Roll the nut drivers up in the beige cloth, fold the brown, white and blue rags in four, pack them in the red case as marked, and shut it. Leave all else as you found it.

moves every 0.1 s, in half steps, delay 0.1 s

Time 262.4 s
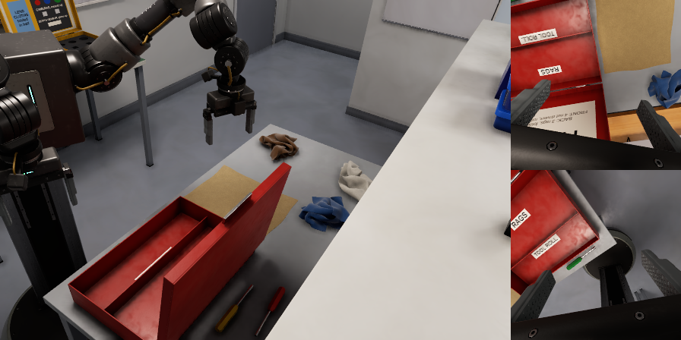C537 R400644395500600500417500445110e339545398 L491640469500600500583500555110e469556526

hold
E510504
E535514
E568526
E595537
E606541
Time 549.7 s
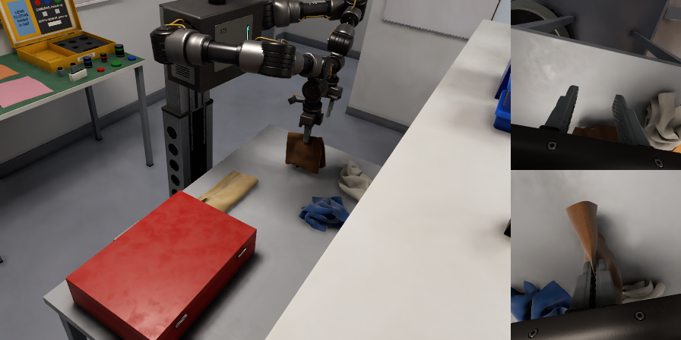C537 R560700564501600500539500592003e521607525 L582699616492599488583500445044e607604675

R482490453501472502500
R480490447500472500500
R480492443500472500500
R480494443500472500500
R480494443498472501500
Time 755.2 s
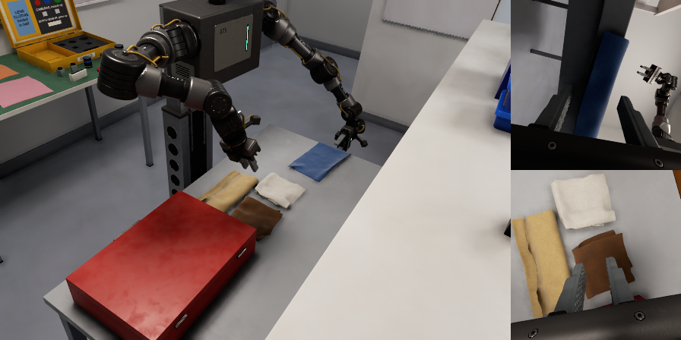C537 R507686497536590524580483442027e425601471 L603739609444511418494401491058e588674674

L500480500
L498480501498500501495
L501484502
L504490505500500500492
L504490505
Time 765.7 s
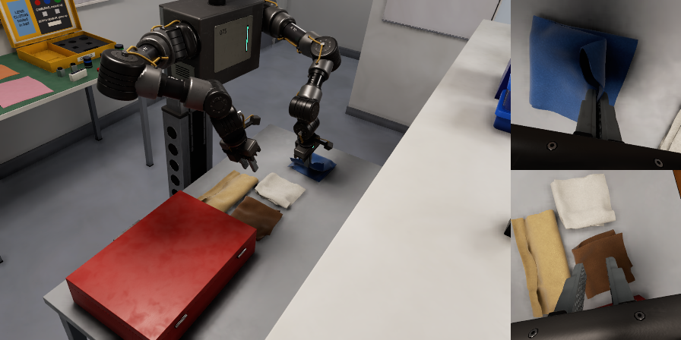C537 R507686497536590524580483442027e425602471 L566728563519595524440531426003e569626592

L499512498
L499506498
hold
hold
hold
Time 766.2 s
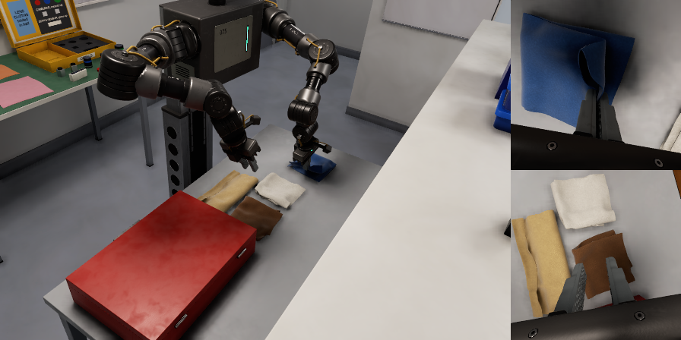C537 R507686497536590524580483442027e425602471 L565731562519595524440531426003e568628591

L500500500498500501510
L499500498
L498500497497500502500
L496500495497500502510
L496500495495500504500
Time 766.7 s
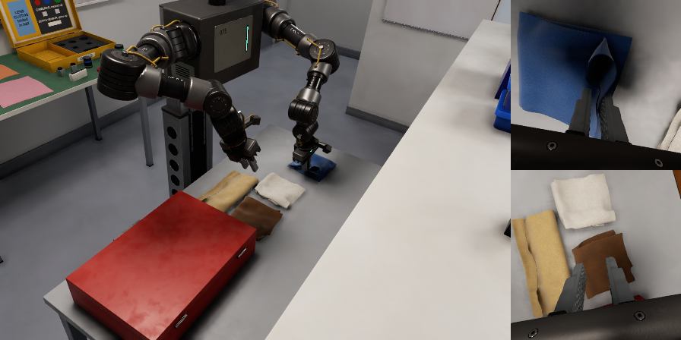C537 R507686497536590524580483442027e425602471 L565731562518596523440529425012e569628592

L494500495495500504506
L495500494
L494502492497498502500
L491502492497500502500
L490502490497500502500
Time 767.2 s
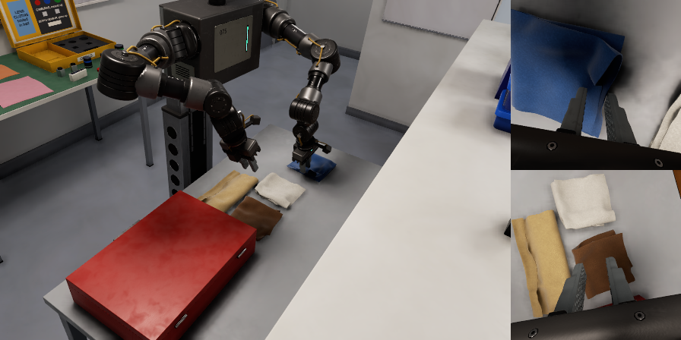C537 R507686497536590524580483442027e425602471 L563731560515597519440525424024e570628592

L488502487497500502500
L487502482497500502503
L485502484497500502500
L486502485
L488500484497500502500
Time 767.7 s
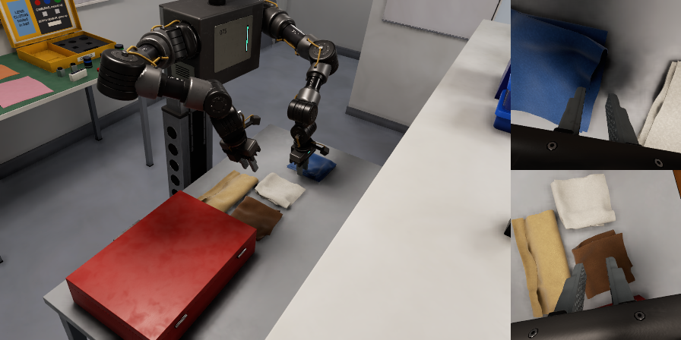C537 R507686497536590524580483442027e425602471 L560731556513598517439522424027e568629591

L488496484495500504500
L490490487
L493484490495500504505
L495474496494500505500
L500462500490500507504
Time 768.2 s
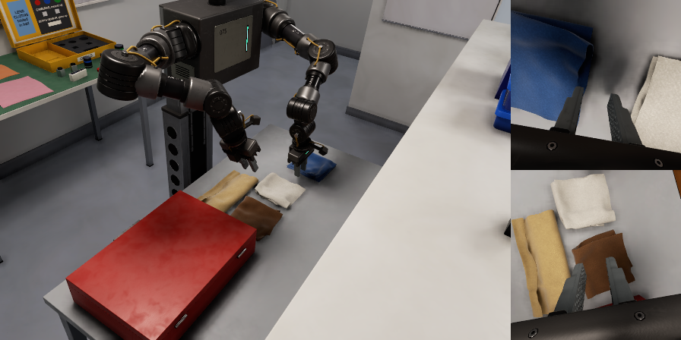C537 R507686497536590524580483442027e425602471 L558730553511598514439518423032e568628591

L506450505490500507500
L508440511489500508504
L510442513489500508500
L511448514492500509503
L516462521493500508500e540468540
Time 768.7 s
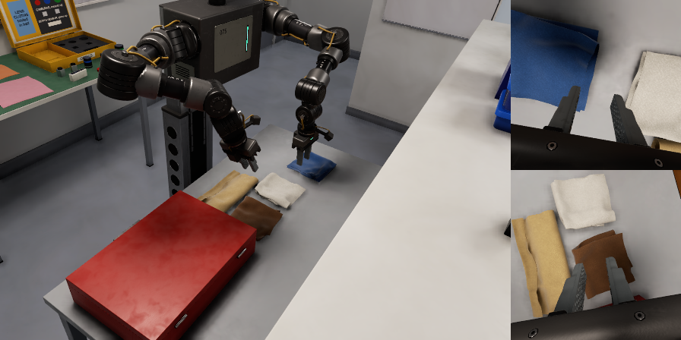C537 R507686497536590524580483442027e425602471 L559716555504600504438506422043e579619599

L522472526493500508503
L531478534495500506500
L537480540494500505503
L541480544494500505500
L542484549494500505503
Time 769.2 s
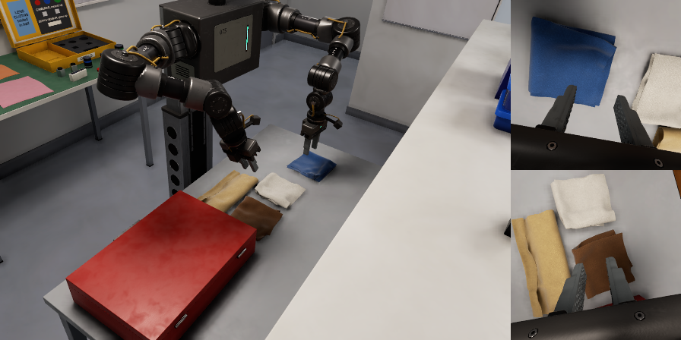C537 R507686497536590524580483442027e425601471 L566709563499600498438498422049e589613611

L540486547495500506500
L537488542495500506503
L531490534494500505500
L524494525495500504500
L512498513497500502500
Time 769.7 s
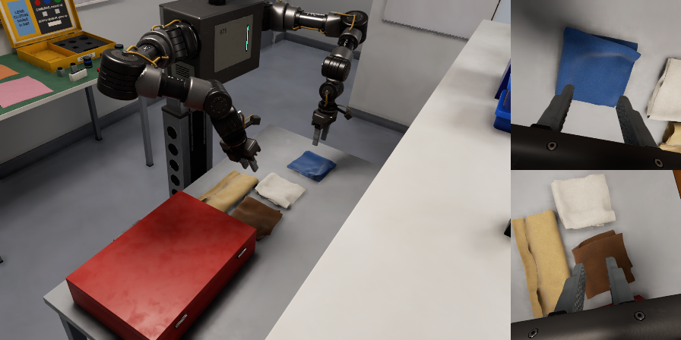C537 R507686497536590524580483442027e425601471 L575706573495600493438491422055e599611628

hold
L500500500
hold
hold
hold
hold
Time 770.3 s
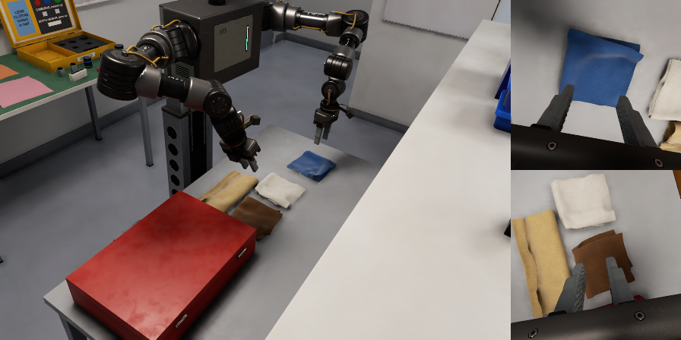C537 R507686497536590524580483442027e425601471 L576706574494599492438490422055e601611631

L501500502
hold
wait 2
L504514509502500499497
L510530517
L515544524502500499495e504518509
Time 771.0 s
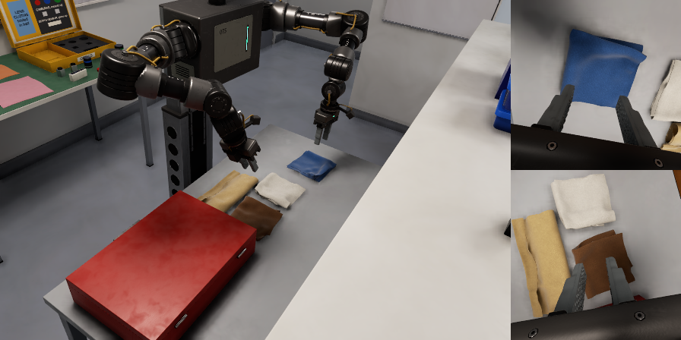C537 R507686497536590524580483442027e425601471 L577708576494600493438491422052e601611632

L519548526503500498495e506524508
L519552528e506532508
L516552525503500498497
L513548520
L511544514503502498500
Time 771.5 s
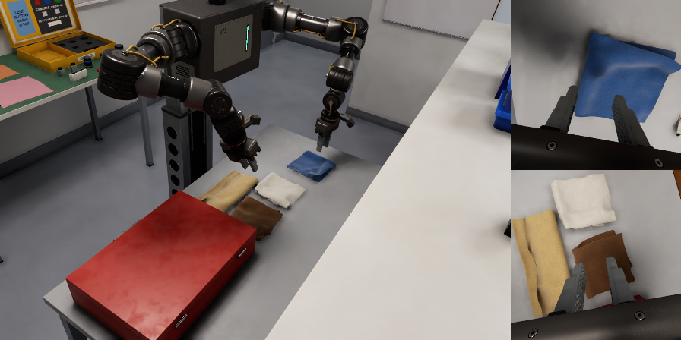C537 R507686497536590524580483442027e425601471 L582720582496600495438493422044e602618634

L506538511
L502532503
L501528502
L501526502
L500524503
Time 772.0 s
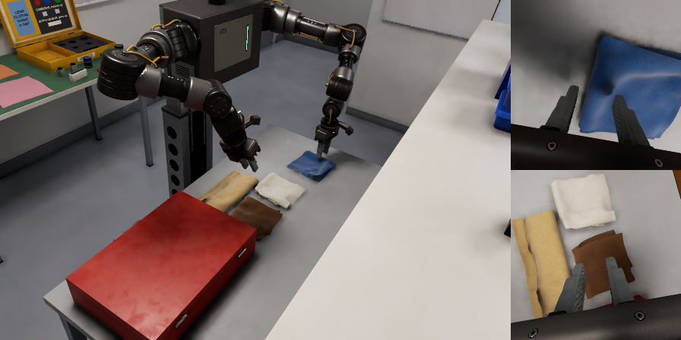C537 R507686497536590524580483442027e425601471 L583729583497600496437495423044e602625634

L500522500
L500516500
L500512500
hold
hold
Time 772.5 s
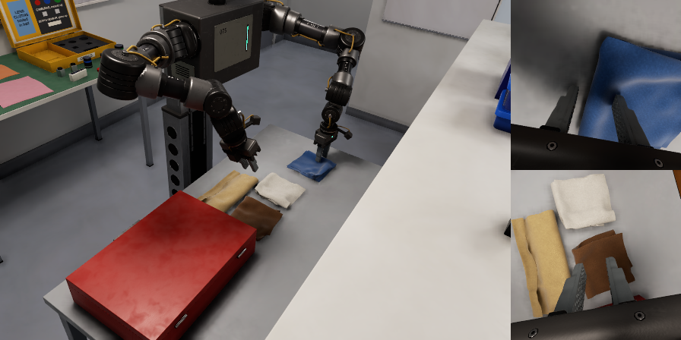C537 R507686497536590524580483442027e425601471 L583734583496600496437495423044e601629634

hold
L500500500
L500502500
L500504500
L500506500
L500506500
L500504500
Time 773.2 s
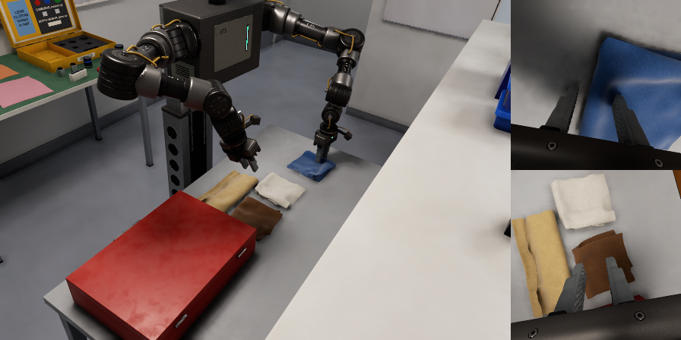C537 R507686497536590524580483442027e425601471 L583735583497600496437495423044e601629633

L500504500
L500506500
L498504501500500500493
L496502498
L496504495500500500488
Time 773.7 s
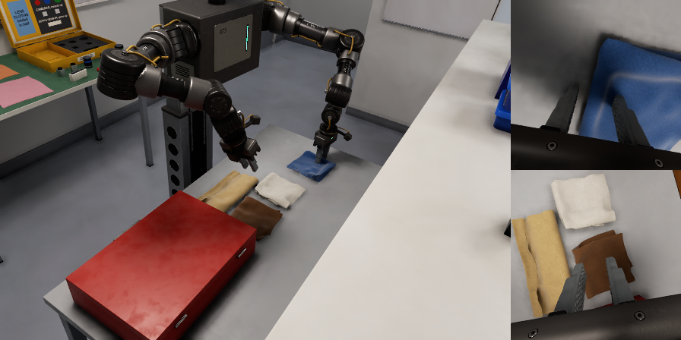C537 R507686497536590524580483442027e425601471 L583735583497600496437495423044e601630633

L496504495
L496504498500498500493
L495504496
L495504496500500500495
L495504496
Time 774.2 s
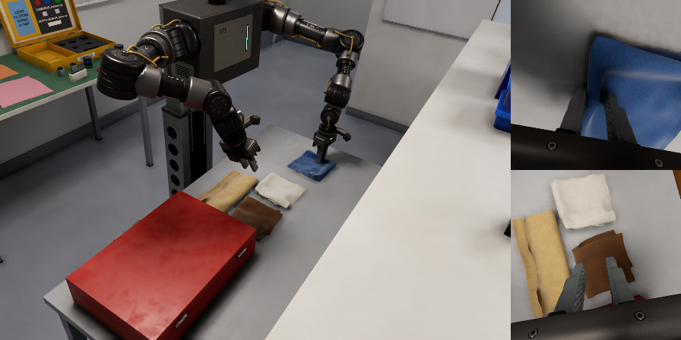C537 R507686497536590524580483442027e425601471 L582735582497600495437494422020e600630633

L495506496501500502495
L494506495
L494504495502500499493
L494504495
L495506496500500500494
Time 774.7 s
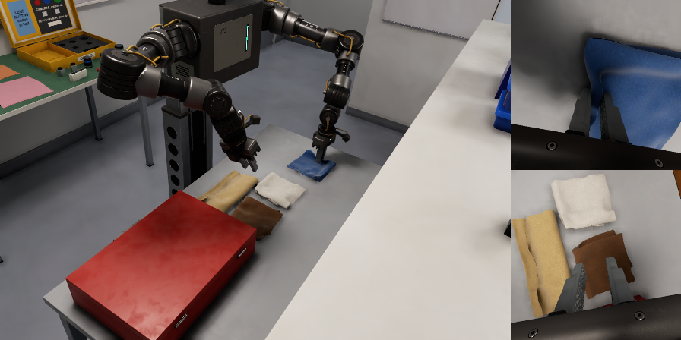C537 R507686497536590524580483442027e425601471 L581735581497600496437495422012e600631631

L495506496
L495504496500500500494
L495504496500500500494
L496506495501500502495
hold
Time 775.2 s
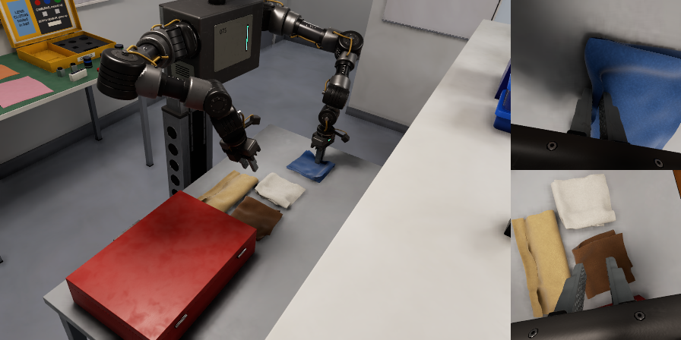C537 R507686497536590524580483442027e425601471 L580735580497600495437494422011e599631630

hold
L500504503
hold
hold
L500498500
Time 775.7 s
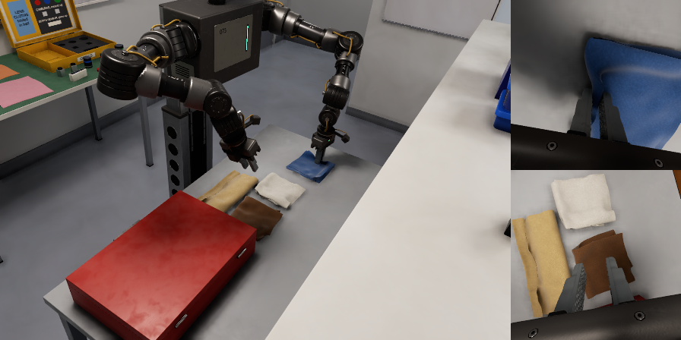C537 R507686497536590524580483442027e425601471 L580735579496600496437494422011e599631630

L498496501
L497490500
L497484500500500497500
L496478498
L496476495
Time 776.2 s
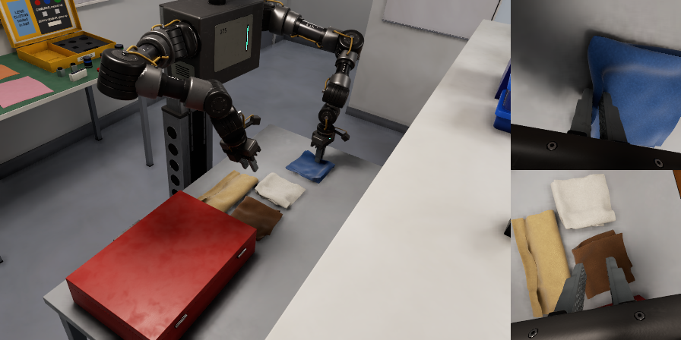C537 R507686497536590524580483442027e425601471 L579733579497600496437495422010e599629629

L496474495
L496474495
L494472495
L493468490
L490464490
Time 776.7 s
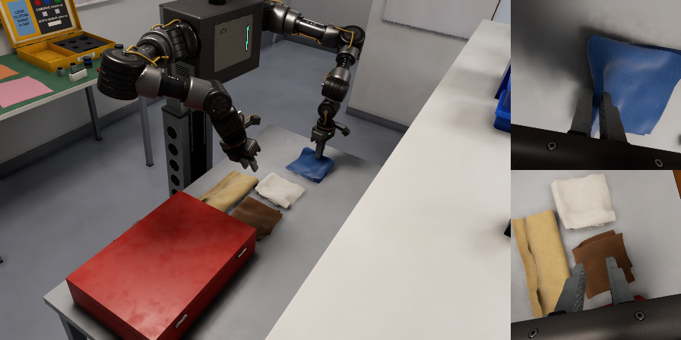C537 R507686497536590524580483442027e425601471 L578726578497600496437495422010e599625629

L490462490
L492462489
L492464489
L492464489
L492462489
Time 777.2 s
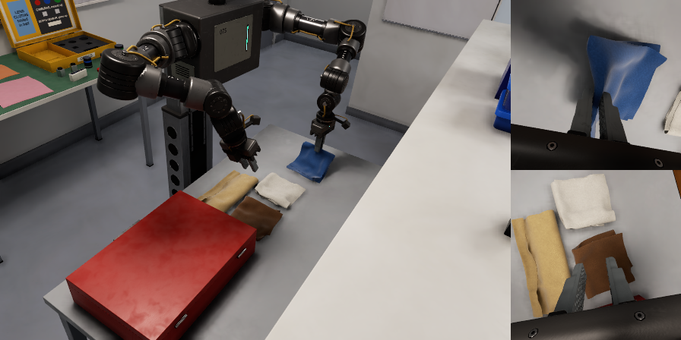C537 R507686497536590524580483442027e425601471 L576716575497600496437495422010e599619627

L490460490
L489458488
L490458490
L492460489e492466489
L492462489501502502500
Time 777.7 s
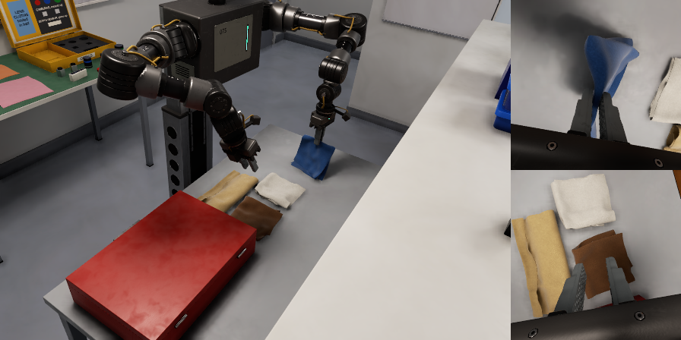C537 R507686497536590524580483442027e425601471 L573706572497600496437495422010e598612625

L493466490
L495474494
L495482496
L498490497
hold
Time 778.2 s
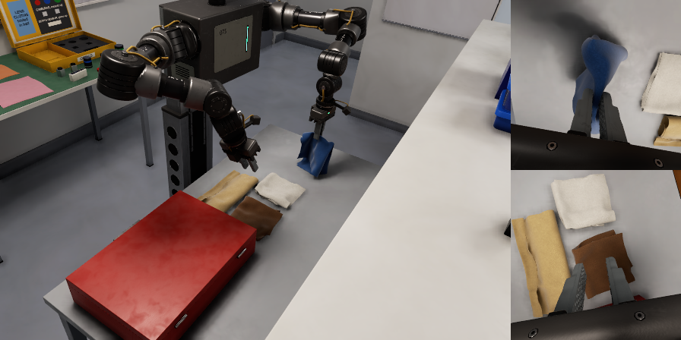C537 R507686497536590524580483442027e424602471 L572699570497600497437495423010e597606624

hold
hold
hold
L500500503
hold
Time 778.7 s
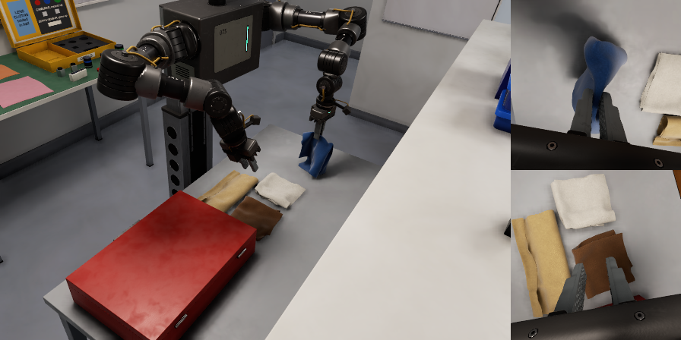C537 R507686497536590524580483442027e424602471 L572699570497600497437495423010e597606623

hold
hold
hold
hold
hold
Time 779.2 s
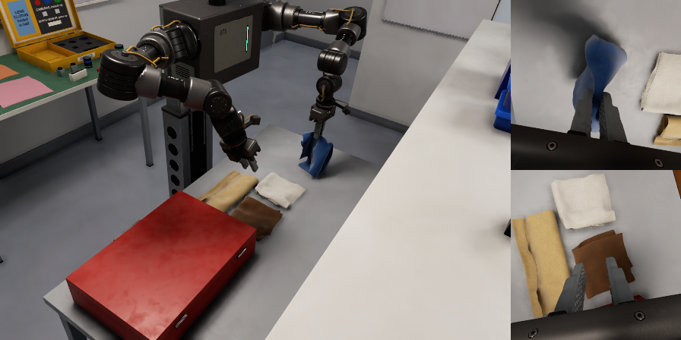C537 R507686497536590524580483442027e424602471 L572699570497600497437495423010e597606624

hold
hold
hold
hold
L498488501499494498500
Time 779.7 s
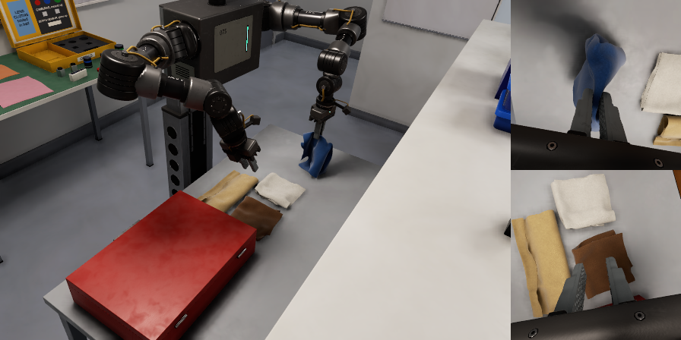C537 R507686497536590524580483442027e424602471 L572699570497600497437495423010e597606624

L495474504497490500500
L495462506498488501500
L493458508498488501500
L493456508498486501500
L492458509498486501500
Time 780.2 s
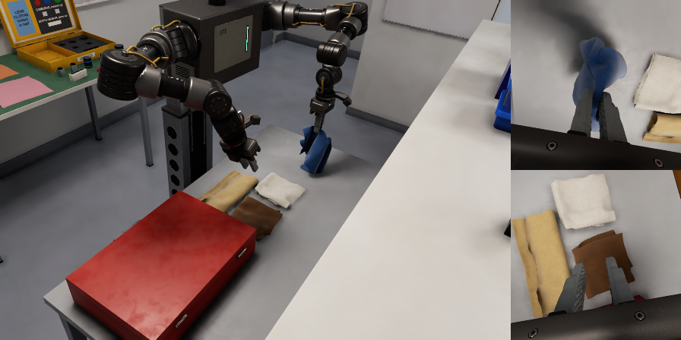C537 R507686497536590524580483442027e424602471 L571691571497600494444494417010e597602626

L493464508500488503500e499470508
L493474508500488500500e496466505
L495484506500484500500e495470504
L494490505500482503500e498480507
L495492504498480504500
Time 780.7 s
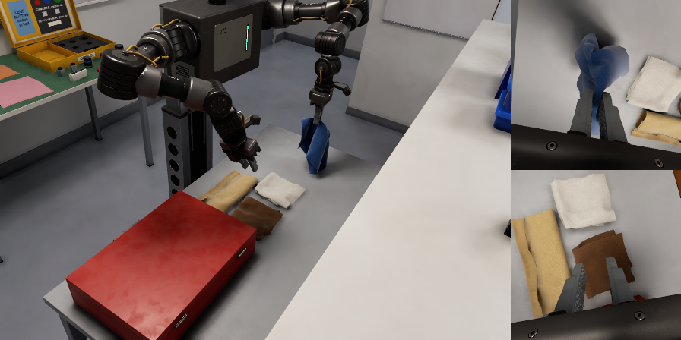C537 R507686497536590524580483442027e425601471 L569684573497600493455493411010e597595628

L494494505500480503500
L495494506500478503500
L495494504500478503500
L495494504500480503500
L495494504500480503500
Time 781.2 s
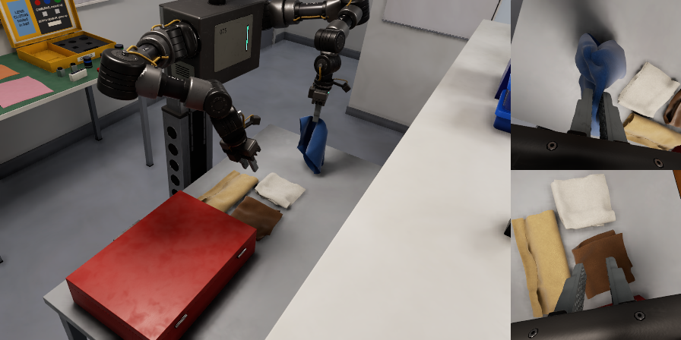C537 R507686497536590524580483442027e425601471 L568683574496600492473491404010e597594630

L495494504500480503500
L495494504498480501500
L494496505498480501500
L494496505500478503500
L494496505500478503500
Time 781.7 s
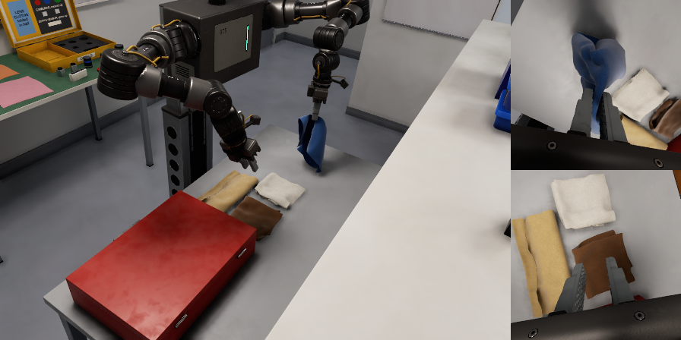C537 R507686497536590524580483442027e425601471 L566682575496599490490490401010e598594632

L495494504498480504500
L496496505498480504500
L496496505500480503500
L496496505500480503500
L495496504500480503500
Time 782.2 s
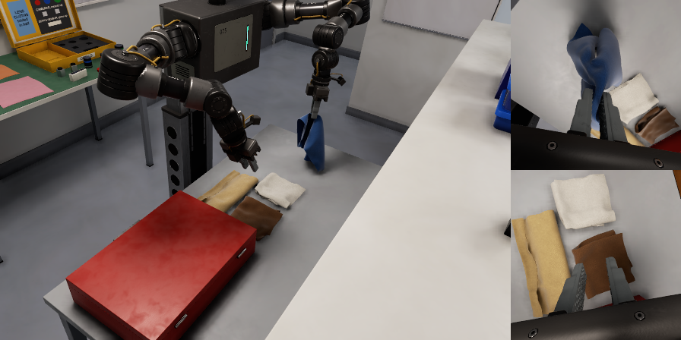C537 R507686497536590524580483442027e425601471 L565681576495599489509489401011e599594633

L495496504500478503500
L497496502498478501500
L497498502498480501500
L495498504500480503500
L495498504500480503500
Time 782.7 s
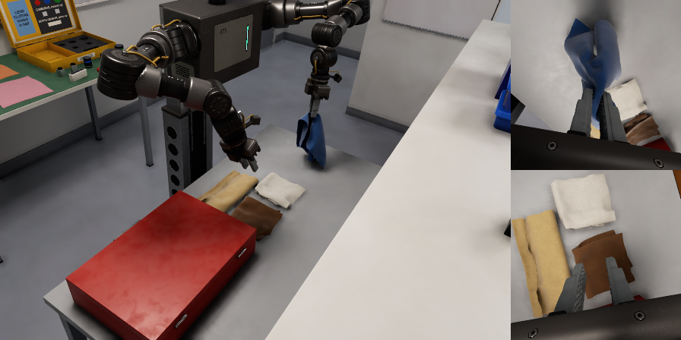C537 R507686497536590524580483442027e425601471 L564680577495599487527489404011e600595635

L497496502500480503500e500494503
L497496502500480503500
L497496502500480503500
L497498502500478503500
L497498502498478501500
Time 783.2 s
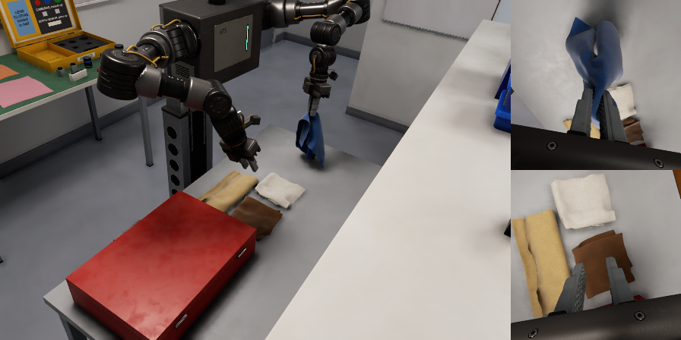C537 R507686497536590524580483442027e425601471 L563679577495599486544489411011e600594635

L497498502498480501500
L497498502498480504500
L497500502498480504500
L498500501500480503500
L498498501500480503500
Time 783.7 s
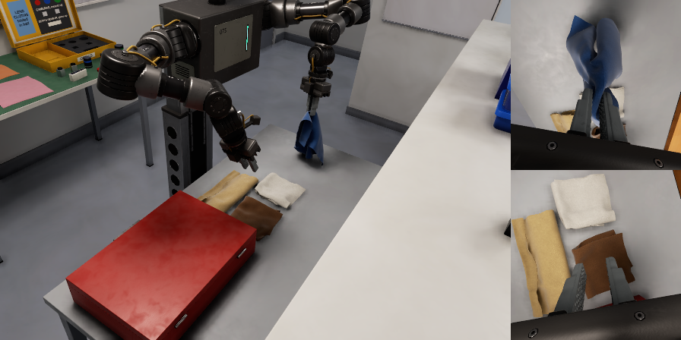C537 R507686497536590524580483442027e425601471 L562679578496598483560489421011e600595636

L498498501500480503500
L498498501498478501500
L498500501498478501500
L498500501500480503500
L498500501500480503500
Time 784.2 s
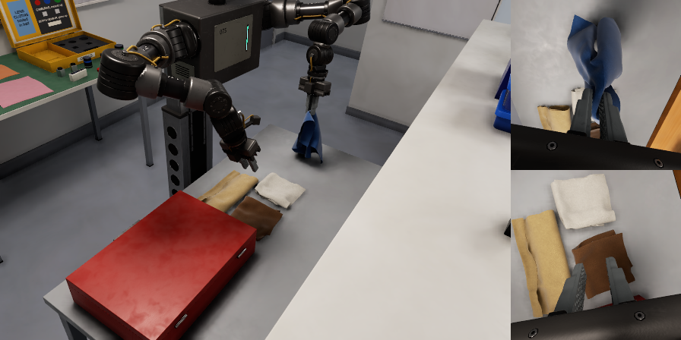C537 R507686497536590524580483442027e425601471 L562679578497598482574490434011e600595636

L500498500500480503500
L500498500500482503500
L500498500498488501500
L501500502
L501500502500498500500
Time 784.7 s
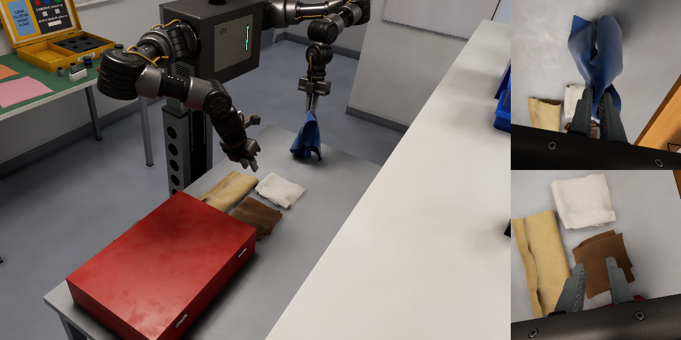C537 R507686497536590524580483442027e425601471 L562678578498598481583491445011e601596637

Le497490500
hold
hold
hold
hold
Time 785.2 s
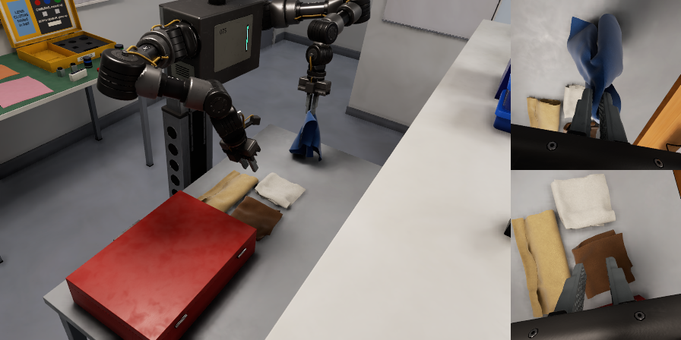C537 R507686497536590524580483442027e425601471 L562678578498598481583491445011e600594637

hold
hold
hold
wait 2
R509498508511500494500 L504492502498500501500
R519496518520498490503 L508484504498502504500
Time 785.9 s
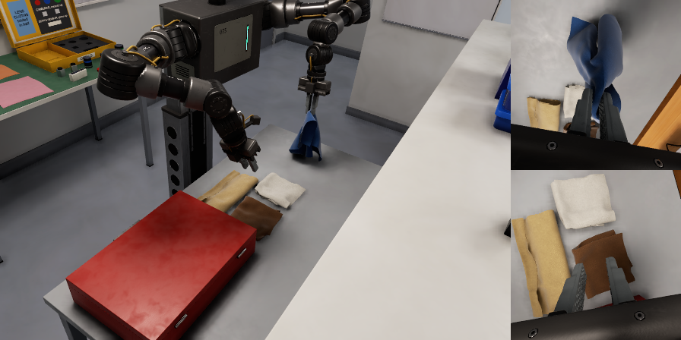C537 R507686497536590524580483442027e425601471 L562678578498598481583491445011e600594637

R528496524526496488500 L515476506498502504500
R534494529526496488500 L518472507498500504500
R538494534526496488500 L519468508498500504500
R540494537523498488500 L519466508498500504500
R542494539523498488500 L519466508498500504500
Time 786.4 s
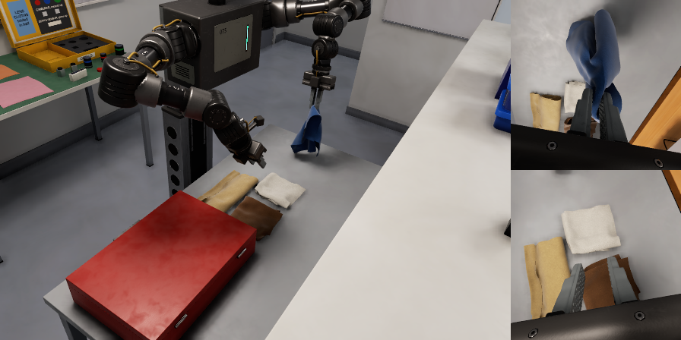C537 R514685503543579543580488441030e425606470 L566672579494598479583493445011e602592644

R543494540526496488504 L518466507498500504500
R544494539526496488500e530524497 L515468506498502504500
R544494539526498488500e532522499 L514470505498502504500
R546496541526498485500 L512472503498500504500
R545496544526498485503 L512474503498500504500
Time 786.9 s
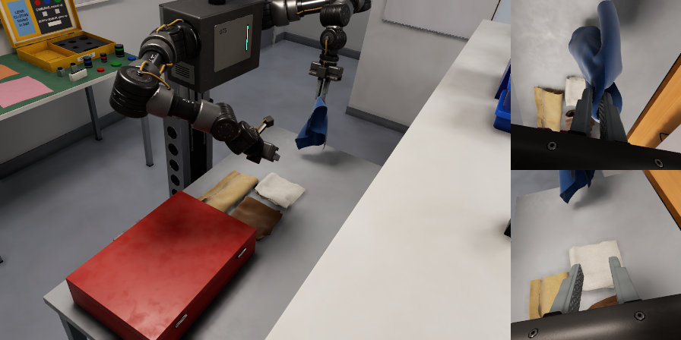C537 R526683513549564559581493441034e432612469 L570664581491597478583495444011e603588651

R548498547526498485500 L510474503498500504500
R550500550526496485500 L508476501498500504500
R553502550526496485500 L508476501499500506500
R552502549528498487500 L510478503499500506500
R546502545528498487500 L507480502498502504500
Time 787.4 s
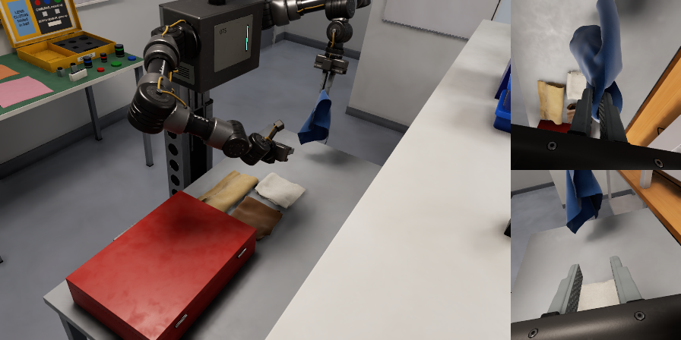C537 R537683524553544572582496442037e442624469 L572658582488596476583497444011e603586656

R540502543526498485503e540552513 L506482501498502504500
R532498536526498485500e531552514 L503486500498500504500
R524498525523498488500 L500490500498500504500
R514500512517500492500 L500496500
L500498500
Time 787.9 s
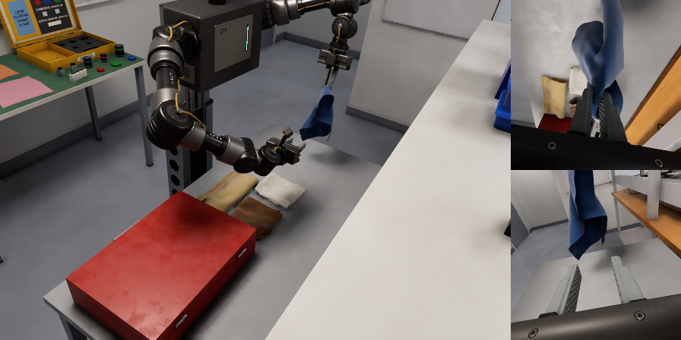C537 R548683535555519581583499444040e451637473 L574654582484595475583499444011e603586659

R498500501502500499500
hold
hold
hold
hold
